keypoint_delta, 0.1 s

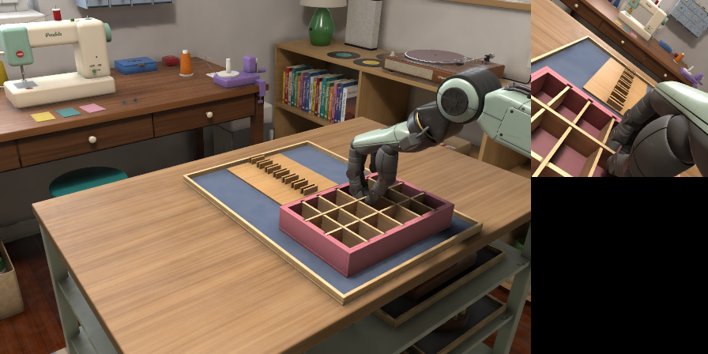R 190 417 775, -7 100 6, -59 -9 80, 0, tips 19 47 148, 30 64 150, 7 64 149, -14 51 68. Base. Camera 1330, 1 44 90, 100 -2 0

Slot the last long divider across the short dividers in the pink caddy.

R500503501501501498501501498t500499500i500501500m501501500r500499500 B500500500
